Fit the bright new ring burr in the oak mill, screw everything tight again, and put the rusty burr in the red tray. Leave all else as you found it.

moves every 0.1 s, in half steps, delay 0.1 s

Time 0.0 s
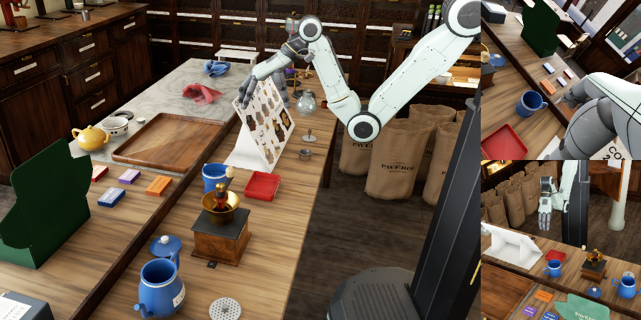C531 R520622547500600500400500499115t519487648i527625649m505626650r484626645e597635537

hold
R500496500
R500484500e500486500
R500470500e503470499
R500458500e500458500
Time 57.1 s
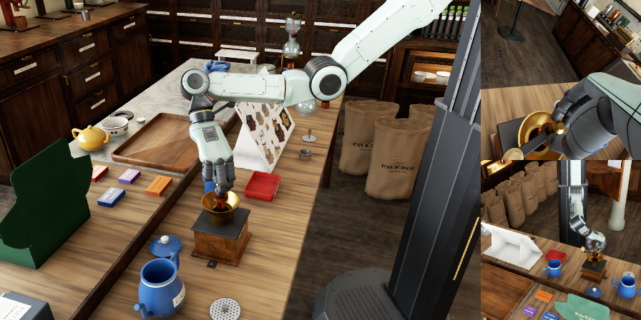C531 R486645468500600500529500404021t521534648i532575650m508574649r487552567e558589506

R502500501500572500500t499495500i499508500m500506500r500498504
R502500501500576500500t499496500m500506501r500497507
R502502501500578500500t499499500i499504500r500497508
R501502498500578500500r500498508
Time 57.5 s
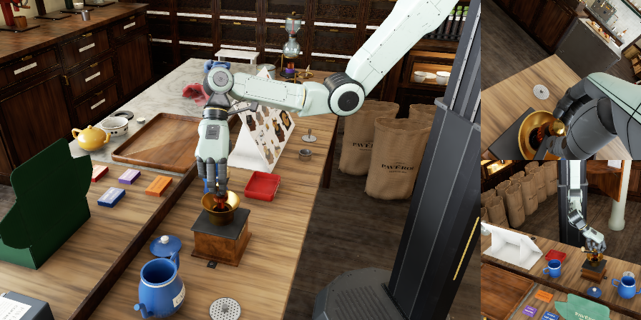C531 R486645468501600500466501406032t520530648i531582650m508581650r487549575e573602509

R501500498499576502500i500499500
R500500500499572502500
R500502500500570500500r500500502
R501502498502568501500
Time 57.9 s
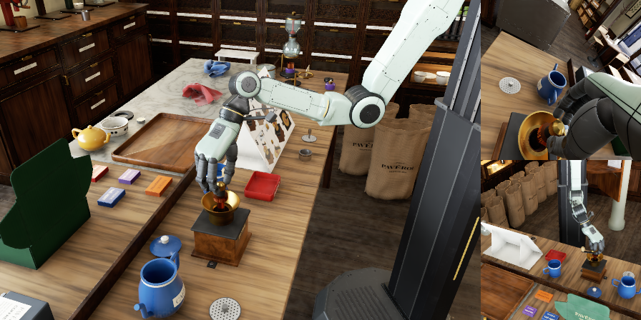C531 R486645468501600499426500433031t520531648i531581650m508581650r487548579e587609507

R501500498502568501500
R500500500502566501500
R500502500502566501500
R501502498500566500500
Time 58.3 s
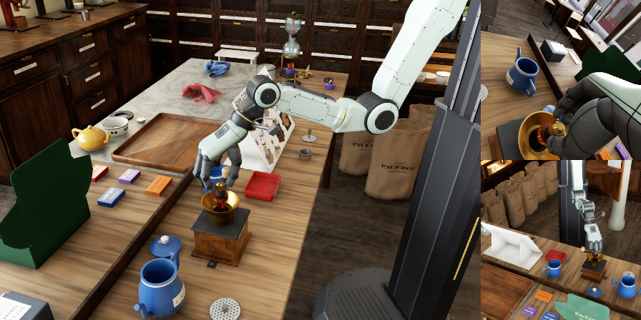C531 R486644468500600499402500478031t520531648i531581650m508581650r487548580e594612504

R500502497501566498500
R498500499503566500500
R498500499503568500500
R500502500501572498500
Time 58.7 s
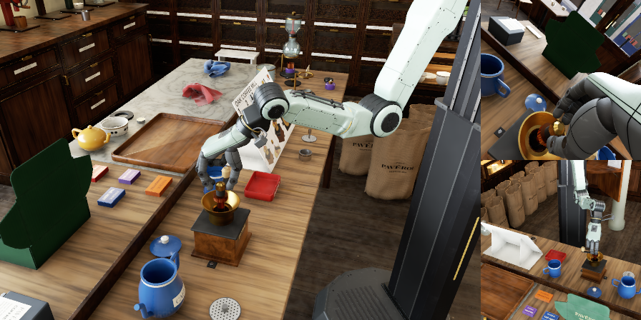C531 R486645468500600499404500529031t520531648i531581650m508581650r487548580e592610498

R501502498501576498500
R501500498501578498500
R498500499501580498500
R498500499501580498500
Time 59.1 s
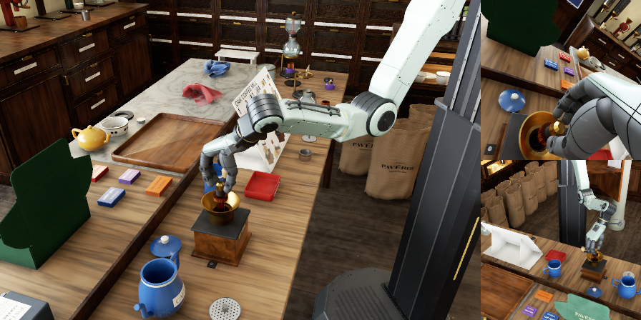C531 R486645468499600499437500577031t520531648i531581650m508581650r487548580e583604489

R501500498502578497500
R500498500502564497500
R500498500501532498500
hold
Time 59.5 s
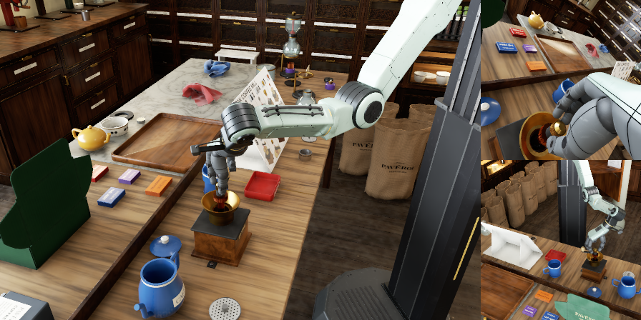C531 R486645468499600500476500597031t520531648i531581650m508581650r487548580e572595482

hold
hold
Rt499502500i500497500m500496500
Rt499504500i500495500m500495500
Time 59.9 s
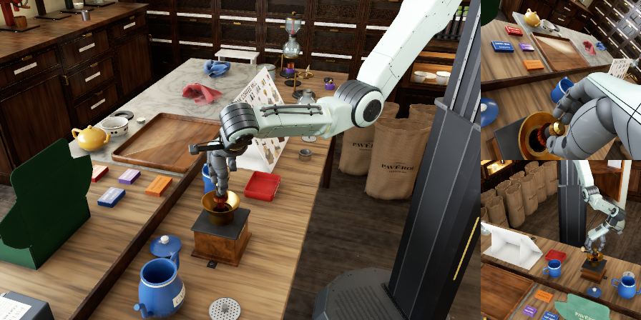C531 R486645468500600500476500597030t520531648i531581650m508580650r487548580e572595482

Rm500494500
R500498500t500504500i500495500m500494500
Rt500504500i500495500m500494500
R500498500500498500500t500499500i500495500m500499499
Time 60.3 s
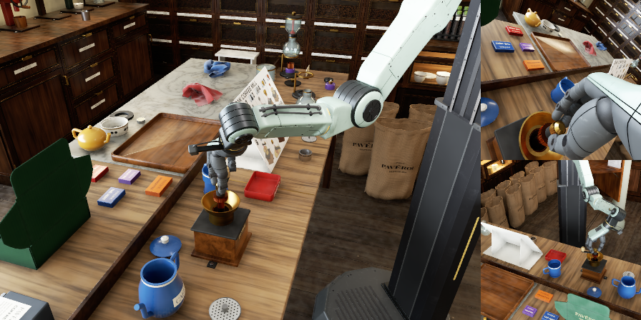C531 R486644468500600500475500597021t519535649i531574650m508574651r487548580e572595482

R500500500i500495500m500500499
Rt501504499i500499499m500496498
Rt501512497i499496498m500492498r500501497
R501500498500492500500t501513497i499496498r500500496
R501500498500464500500t501513497i499494498m499492497
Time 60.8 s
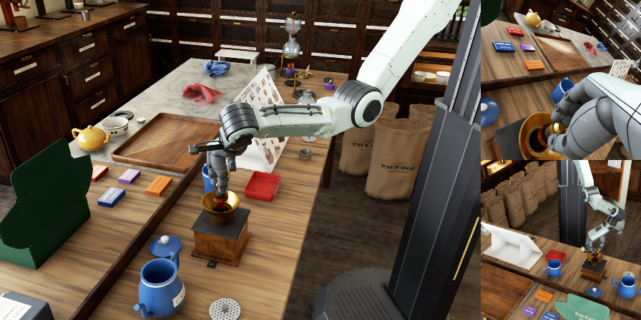C531 R486645468500600500472500596018t520535648i531572649m509573650r487549577e573595483

R500500500500434500500t501513497r500500497
R500498500500420500500t501515496i499493498m499491496r500500497
R502500501499418502500t500518495i498492498m500490496r500500497
R500500500499420502500m500489496r500500497
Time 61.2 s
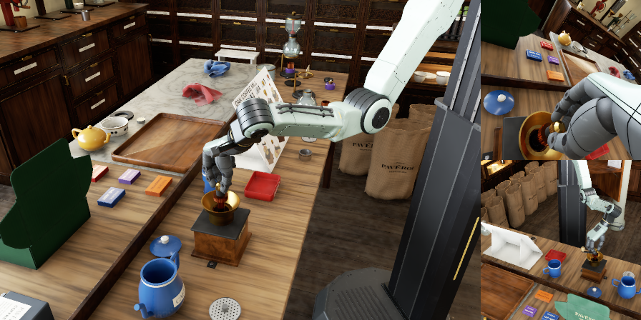C531 R486644468501600500431500573017t521536648i531572649m508573650r487549574e585605491

R500500500499422502500r500501497
R502500501499426502500r500501497
R502500501500430500500
R500500500500430500500r500501497
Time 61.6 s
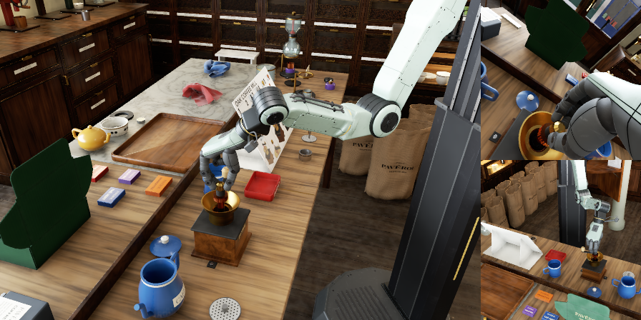C531 R486644468500600500403500523017t521536649i530572650m508572650r487549570e593611500

R500500500497432500500
R502500501497434500500
R502500501500434500500t498518494i499492497r500502499
R500500500500434500500
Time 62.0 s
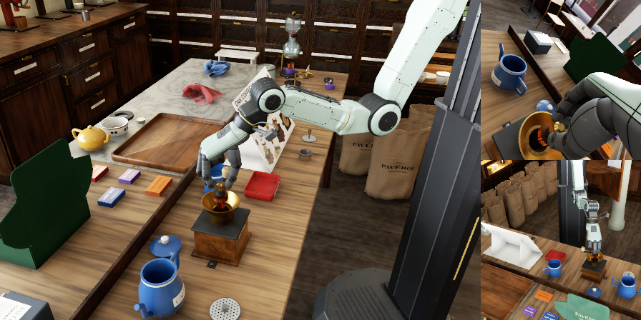C531 R486644468500600500404500472017t521536649i530572650m508572650r487550568e593611505

R499500502498434499500
R499500502498432499500
R499500502500428500500
R499500502501426498500
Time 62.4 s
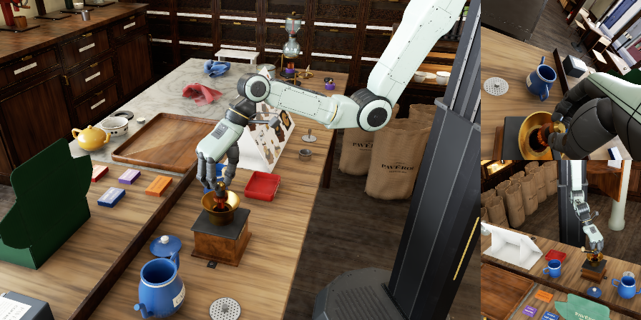C531 R486644468499600500435500424017t520536648i531571650m508572650r487552567e585608508

R499498502500424497500
R499498502500422497500
R499498502501420498500
R499498502501420498500
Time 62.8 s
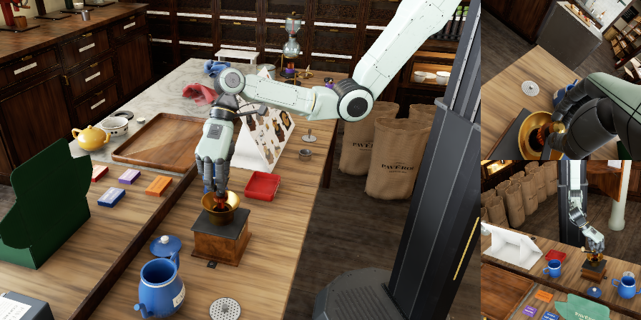C531 R486644468499600500481500402016t520536648i531572650m508572650r487552567e570599508

R499496502501422498500
R499496502501426498500
R500492500501448498500
R500484500
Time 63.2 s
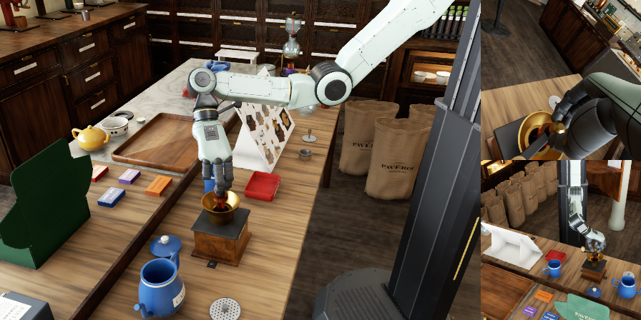C531 R486644468499600500536500407016t520536648i531572650m508572650r487552567e555586506

R500480500501500498500
R502478501501510498500
R502484501
R502494501500504500500
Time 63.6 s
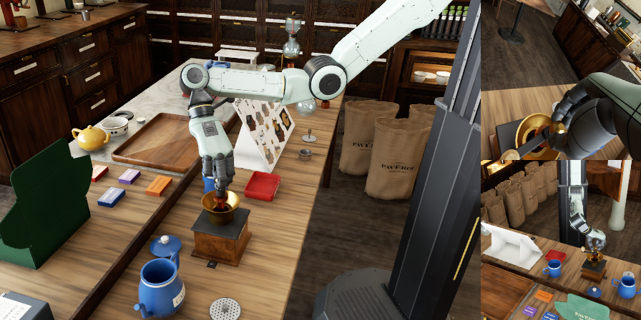C531 R486640468500600500536500407017t519536648i531571649m508572650r487552567e555587506

hold
Rt498518495i499493498m499489495
hold
R508498503500502500500
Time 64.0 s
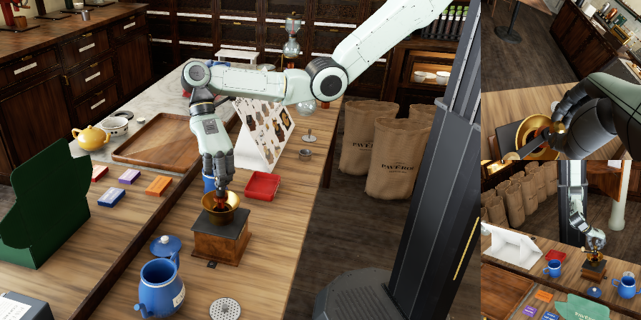C531 R486640468500600500535500406017t519536648i531571649m508572650r487552567e556587506

R521498508500508500500
R540514516500514500500
R559538524500520500500
R570556530500524500500t502518495i499495498m500488494
